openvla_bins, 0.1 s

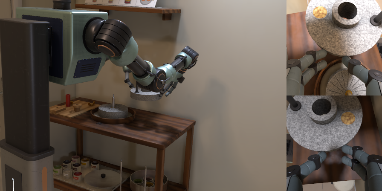R 103 -12 1791, -48 75 46, 51 -19 84, 28, tips 0 -23 146, 12 22 147, -12 21 146. L -37 -44 1894, 31 94 -12, -69 14 -71, 28, tips 0 23 146, 12 -22 147, -12 -21 147. Base. Camera 1490, 5 -97 -26

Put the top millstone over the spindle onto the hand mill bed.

128 128 128 128 128 128 25 128 128 128 128 128 128 128 128 128 128 128 128 128 128 128 26 128 128 128 128 128 128 128 128 128 128 131 128
